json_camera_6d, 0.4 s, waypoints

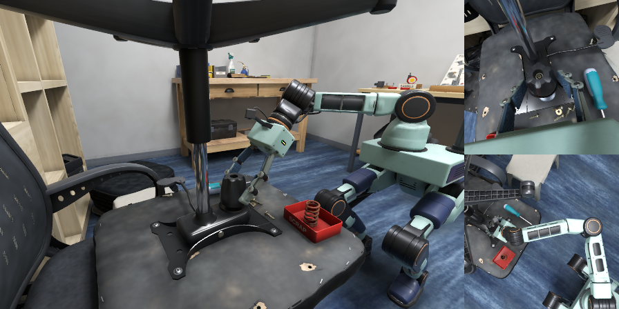R 11 84 546, -56 83 -6, -53 -30 79, 77. Base. Camera 886, 0 -94 -33
{"arm": {"position": [0.011, 0.084, 0.546], "rotation": [-0.637, -0.476, -0.606, -0.530, -0.300, 0.793], "gripper": 0.077}, "base": [0.000, 0.000, 0.000]}

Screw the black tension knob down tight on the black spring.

{"arm": {"position": [0.006, 0.083, 0.549], "rotation": [-0.307, -0.401, -0.863, -0.905, -0.157, 0.395], "gripper": 0.077}, "base": [0.000, 0.000, 0.000]}
